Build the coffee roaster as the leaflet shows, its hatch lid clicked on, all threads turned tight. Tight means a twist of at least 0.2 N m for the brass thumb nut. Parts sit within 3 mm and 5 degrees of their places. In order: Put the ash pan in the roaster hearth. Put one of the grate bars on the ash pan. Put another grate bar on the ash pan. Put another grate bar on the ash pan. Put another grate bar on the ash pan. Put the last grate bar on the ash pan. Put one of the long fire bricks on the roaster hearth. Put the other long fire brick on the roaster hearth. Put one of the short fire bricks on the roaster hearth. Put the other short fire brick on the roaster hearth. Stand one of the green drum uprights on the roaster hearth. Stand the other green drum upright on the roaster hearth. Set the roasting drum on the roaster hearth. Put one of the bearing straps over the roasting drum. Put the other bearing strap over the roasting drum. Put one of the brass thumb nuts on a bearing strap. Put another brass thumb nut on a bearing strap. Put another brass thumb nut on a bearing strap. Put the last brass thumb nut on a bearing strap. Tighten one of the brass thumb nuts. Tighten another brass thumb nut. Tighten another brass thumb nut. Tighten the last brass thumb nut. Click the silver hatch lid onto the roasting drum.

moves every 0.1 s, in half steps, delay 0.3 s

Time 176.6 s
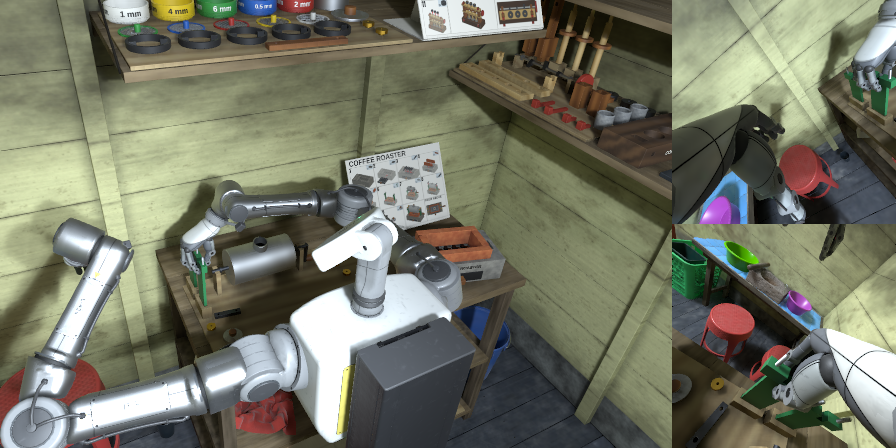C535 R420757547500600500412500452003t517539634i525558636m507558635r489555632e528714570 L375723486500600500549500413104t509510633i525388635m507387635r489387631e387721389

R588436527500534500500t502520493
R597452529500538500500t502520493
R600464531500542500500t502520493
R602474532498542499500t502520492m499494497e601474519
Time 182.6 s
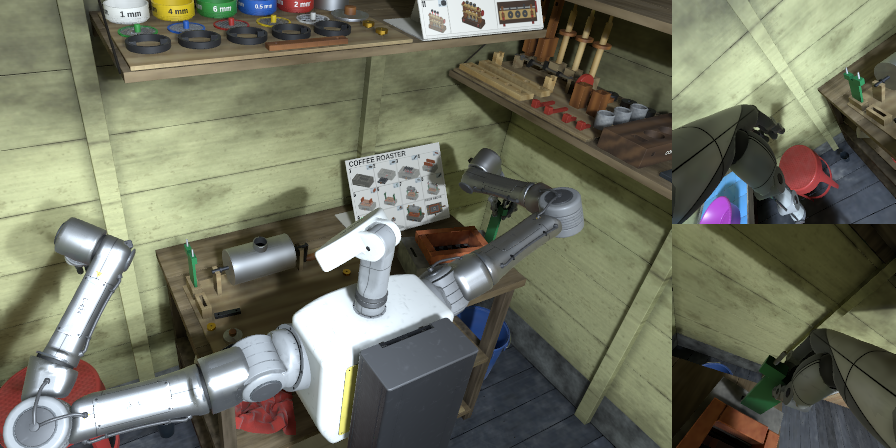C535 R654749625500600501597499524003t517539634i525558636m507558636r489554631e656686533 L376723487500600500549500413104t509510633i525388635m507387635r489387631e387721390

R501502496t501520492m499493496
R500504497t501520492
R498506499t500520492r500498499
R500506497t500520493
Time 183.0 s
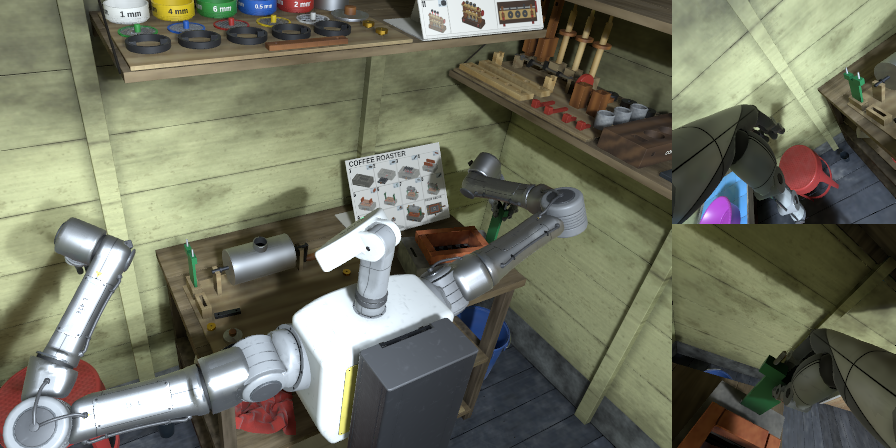C535 R655750624503600506597496523003t517539634i525558636m507558636r489554632e657685531 L376723486500600500549500413104t509510633i525388635m507387635r489387631e387721390

R500506497t500520493
R501504496t500520493m500494497
R501504496t500520493r501500500
R500504497t500520493
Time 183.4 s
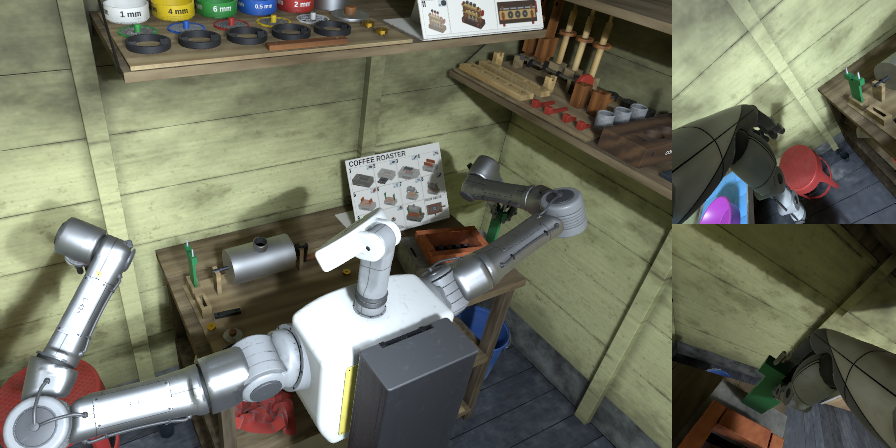C535 R654752625503600506597496524003t517539634i525558636m506558636r488553631e657685531 L376723487500600500549500413104t509510633i525388635m507387635r489387631e387721390

R500506497t500520492
R500506497t500520492
R500506497t500520492
R500504497t500520492
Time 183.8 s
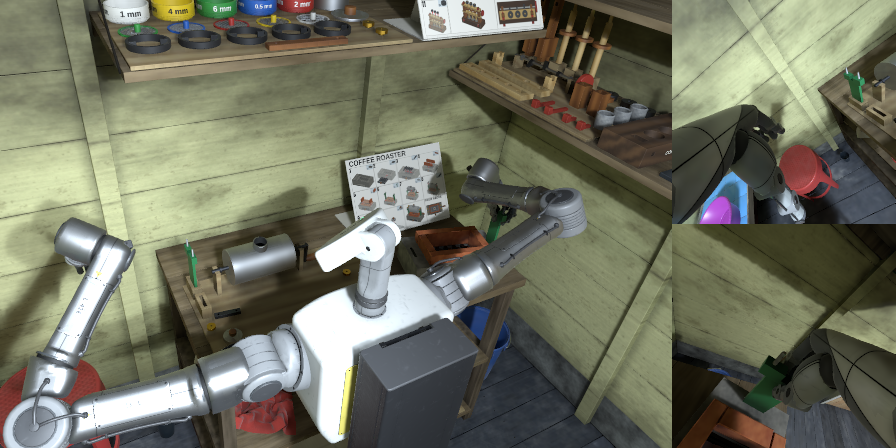C535 R654754625503600506597496524003t517539634i525558636m507558636r489554631e657686532 L376723487500600500549500413104t509510633i525388635m507387635r489387631e387721390

R500504497t500520493
R498506496t500520493
R498506496t500520493
R500506497t500520492
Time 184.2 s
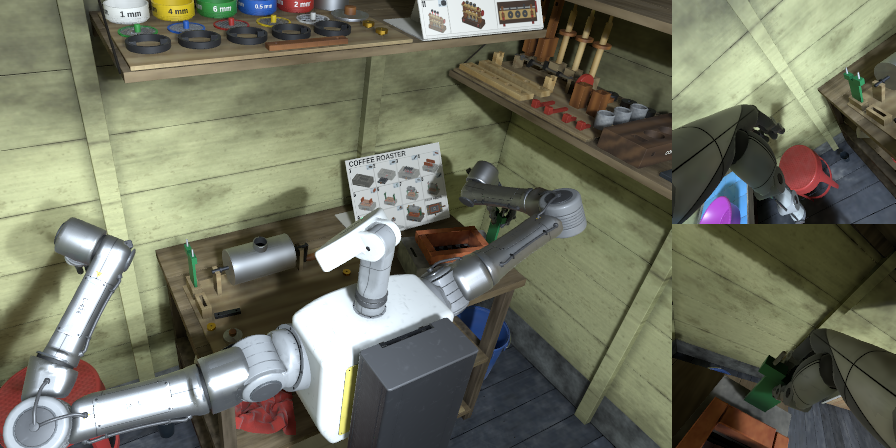C535 R655757625503600506597496524003t517539634i525558636m507558636r489554631e657686532 L376723487500600500549500413104t509510633i525388635m507387635r489387631e387721390

R500504497t500520492m499493496
R500504497t500520492
R500506497t500520492
R500506497t500520493m500493497
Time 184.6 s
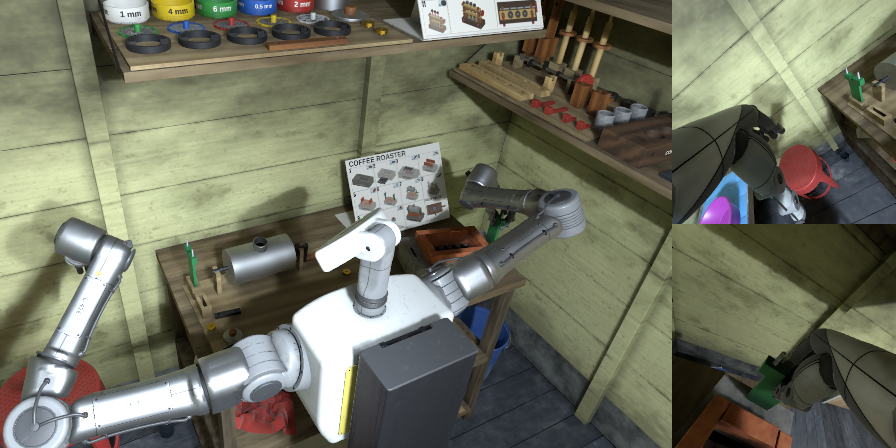C535 R654759625503600506597496523003t517539634i525558636m507558636r489554631e657687532 L376723487500600500549500413104t509510633i525388635m507387635r489387631e387721390

R500506497t500520493
R500504497t500520493
R500504497t500520492
R501502496t500520492
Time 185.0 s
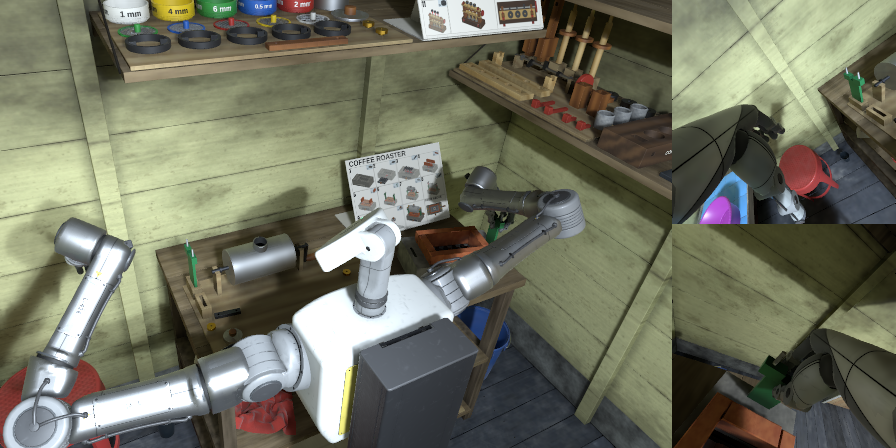C535 R654761625503600506597496524003t517539634i525558636m507558636r489554631e656687533 L376723487500600500549500413104t509510633i525388635m507387635r489387631e387721390

Rt500520492
Rt500520492
R501502498t500520492
Rt500520493
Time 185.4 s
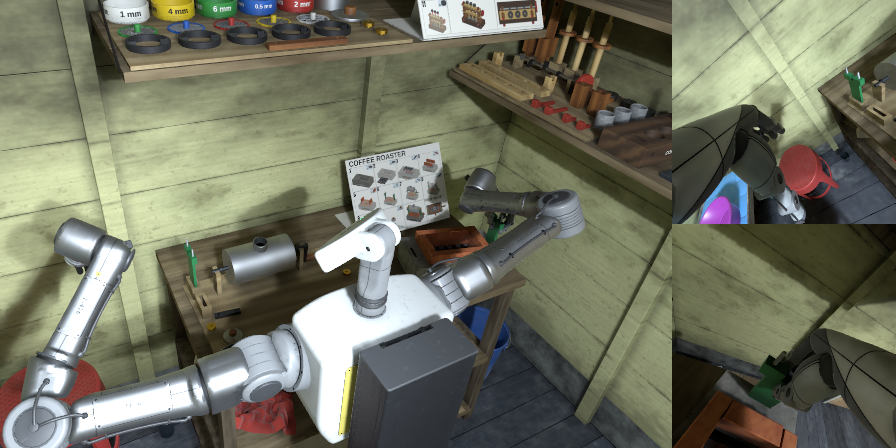C535 R654762624503600507597495523003t517539634i525558636m507558636r489554631e656688533 L376723486500600500549500413104t509510633i525388635m507387635r489387631e387721390

R500502497t500510497i499493497m500496498
Rt500501500i500500501m500500501r500500501
R501500498t500499500i500501500m500501500r500501500
Ri500501500
R501498498t500500499i500503499m500501499r500502500
R500496497t500501499i500506500m500502500r500502500
R500494497t500497499i500509499m500506500r500505500
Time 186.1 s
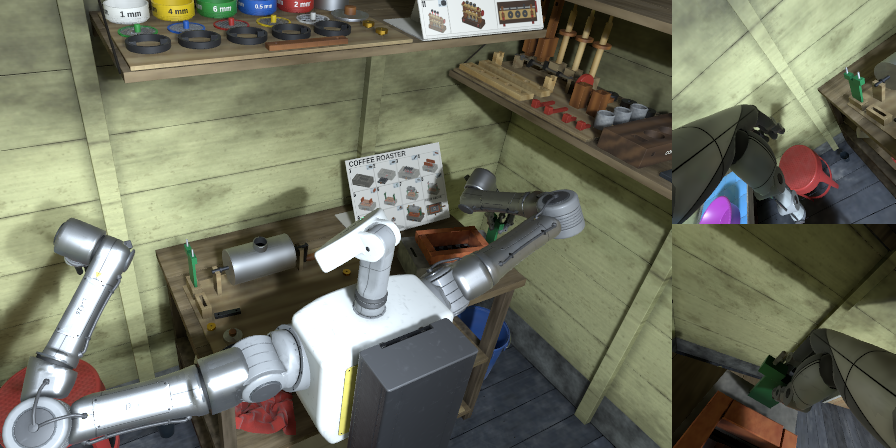C535 R654762624503600506597496523007t516537634i525560637m507559636r489554632e656688533 L376723486500600500549500413104t509510633i525388635m507387635r489387631e387721390

Rt499492500i500511499m500510500r500516501
R501478498t498490501i500509499m500511500r500517500
R501450498t499494501r500512499
R498420496
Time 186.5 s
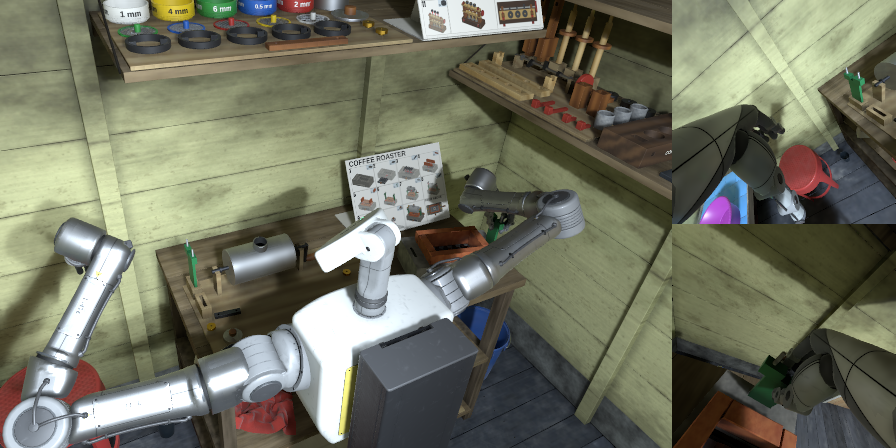C535 R654762624503600506597496524013t516535633i525565636m507563636r489558632e656688533 L376723486500600500549500413104t509510633i525388635m507387635r489387631e387721390

R492396494500498500500t500501500
R462406488500486500500
R417446479497468500500e505490482
R390478472498456499500e505496486
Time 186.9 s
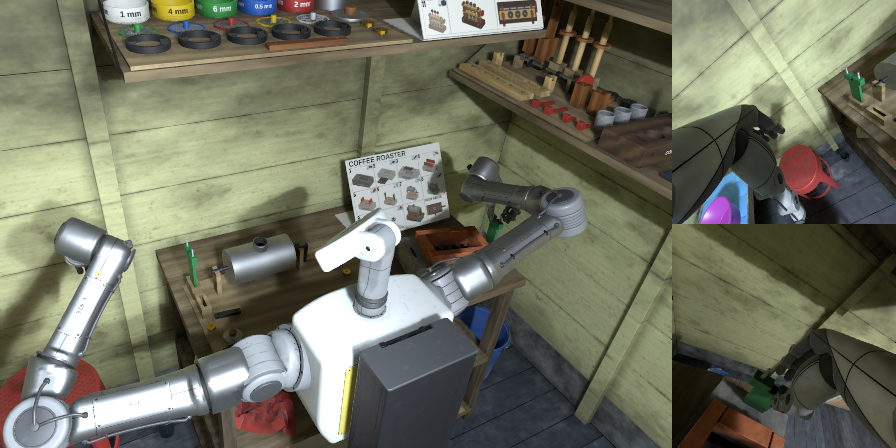C535 R654749624503600506597496524029t515527634i525573636m507572636r489573631e657685531 L376723487500600500549500413104t509510633i525388635m507387635r489387631e387721390

R379496471500450500500e504498491
R377502470499450502500
R378502469496450502500
R376504467496450502500
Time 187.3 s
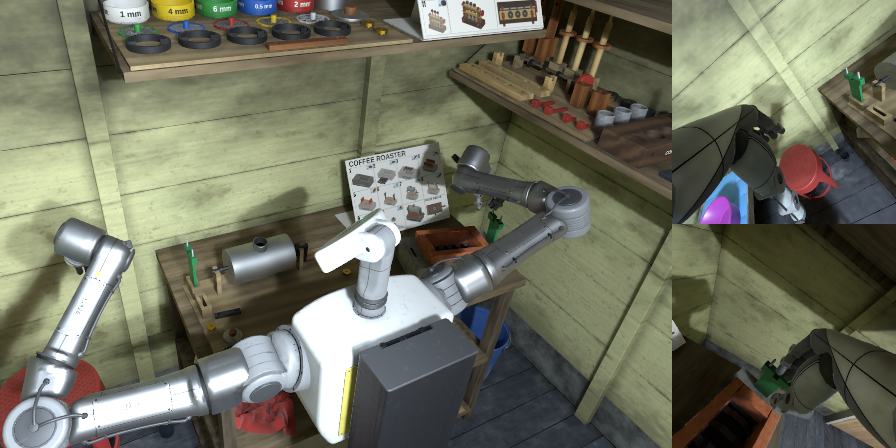C535 R632739619502600507586495551028t515528634i525573636m507572636r489573631e658682527 L376723486500600500549500413104t509510633i525388635m507387635r489387631e387721390

R375504469499450502500
R376502472499450502500
R375502469499450502500
R375504469499450502500
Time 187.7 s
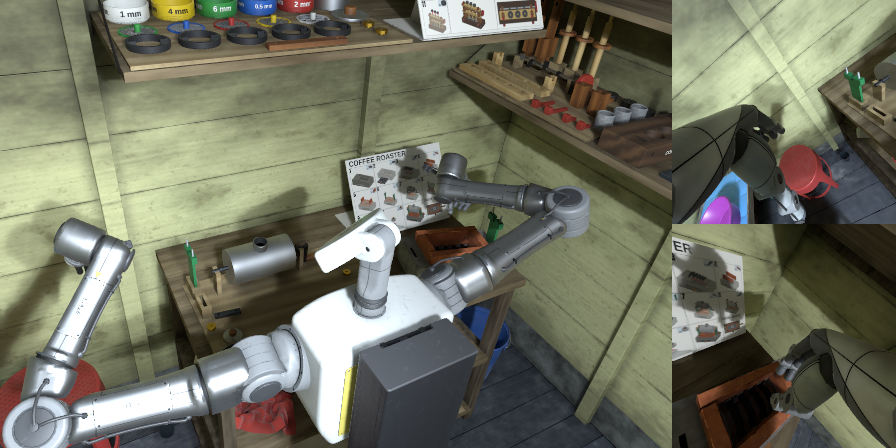C535 R605739613500600506561495579028t515529634i525573636m507572636r489573631e657683529 L376723486500600500549500413104t509510633i525388635m507387635r489387631e387721390

R375504469497450500500
R375504469497450500500
R377502470498450503500
R375504469498448503500e455530564
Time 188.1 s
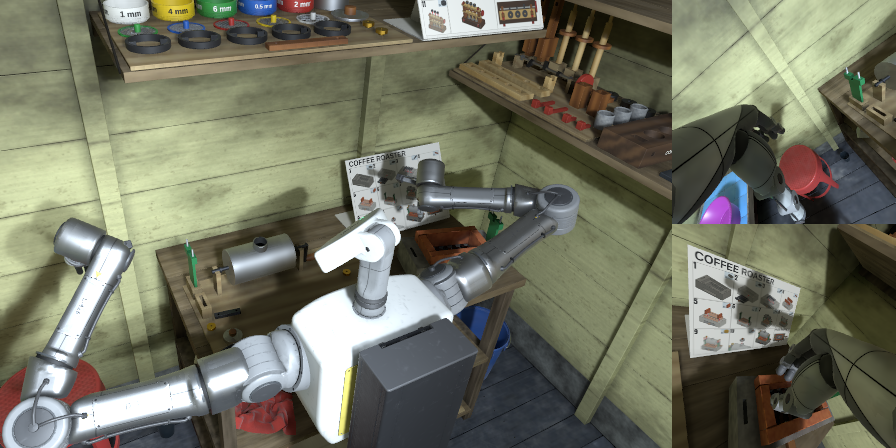C535 R578740607499600505529496596028t515529634i525573636m507572636r489573631e653688539 L376723486500600500549500413104t509510633i525388635m507387635r489387631e387721390

R377502470499450502500e448532568
R375502469500450500500e438532571
R375504469499450502500
R376502467497450500500
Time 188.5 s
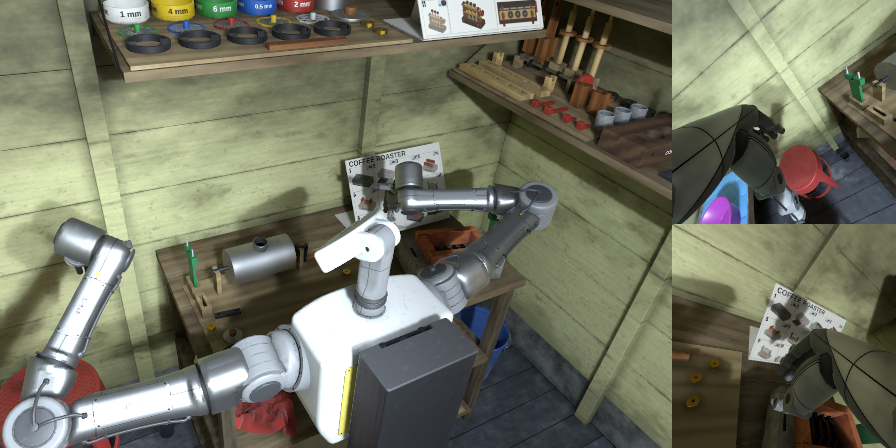C535 R555740602497600503496497600028t515529634i525573636m507572636r489573631e646693549 L376723486500600500549500413104t509510633i525388635m507387635r489387631e387721390

R378502469499450502500
R377502470499450502500
R377502470500450500500
R376502467500450500500e402520546
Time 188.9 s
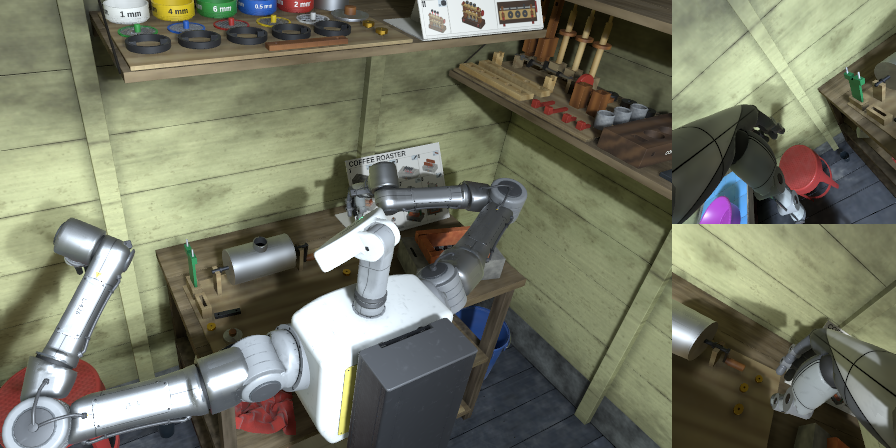C535 R525741594498600501456498590028t515529634i525573636m507572636r489573631e627702568 L375723486500600500549500413104t509510633i525388635m507387635r489387631e387721389

R376502467499450502500e402518539
R378502469499450502500e397518533
R380502470500450503500e394518526
R379502471500450503500e391514519
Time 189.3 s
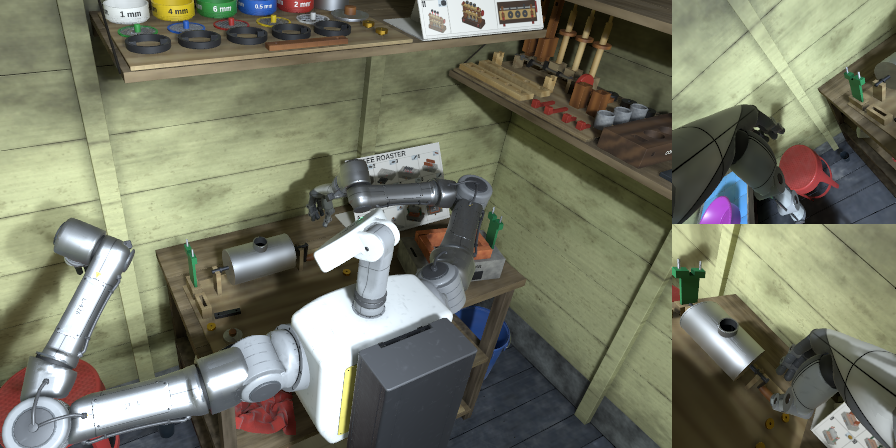C535 R501741589499600500429499570028t515529634i525573636m507572636r489573631e611705576 L375724486500600500549500413104t509510633i525388635m507387635r489387631e387721389

R377502470499452502500
R378502469500452503500
R380502470502450501500
R380502470502450501500
